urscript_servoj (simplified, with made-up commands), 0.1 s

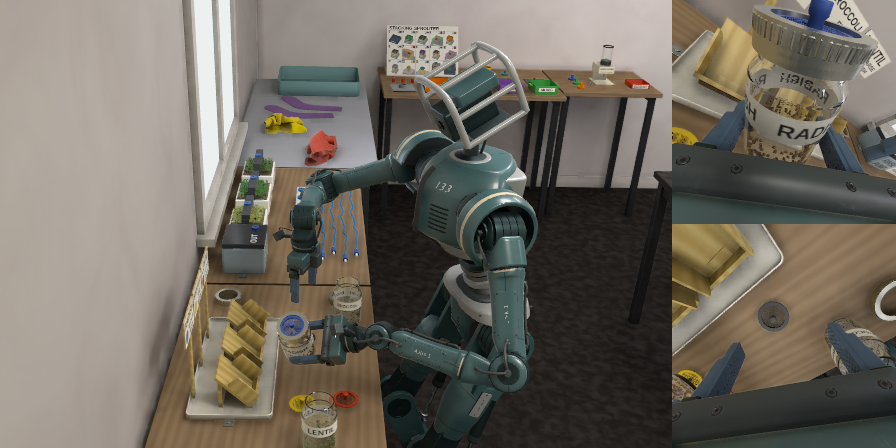R joints 65 30 -72 104 -110 99 108, 427 -93 142, 0 1 -100, -63 -78 -1, 96. L joints 4 37 -33 115 9 -25 -125, 495 122 123, 83 -48 -29, -31 -83 47, 76. Torso joints 427. Base. Camera 848 1614 1193, -26 -86 -44, -96 27 2
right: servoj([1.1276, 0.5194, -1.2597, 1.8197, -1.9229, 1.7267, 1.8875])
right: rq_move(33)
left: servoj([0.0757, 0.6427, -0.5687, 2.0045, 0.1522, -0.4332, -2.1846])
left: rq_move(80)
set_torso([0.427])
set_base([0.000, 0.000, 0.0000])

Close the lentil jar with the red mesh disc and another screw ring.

right: servoj([1.0473, 0.7195, -1.2287, 2.0088, -1.9239, 1.7131, 2.0482])
left: servoj([0.1148, 0.5657, -0.4835, 1.9811, 0.3497, -0.5411, -1.9662])
left: rq_move(102)
set_base([0.000, 0.000, -0.0001])
